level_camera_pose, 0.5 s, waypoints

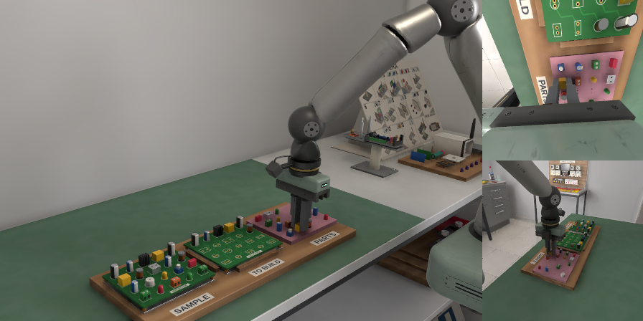R 142 499 1055, 0 100 0, -70 0 72, 13. Camera 1397, 1 32 95, 100 -3 0
R536625514500600500430500572013

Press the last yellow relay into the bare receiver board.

R522617506500600500430500572000
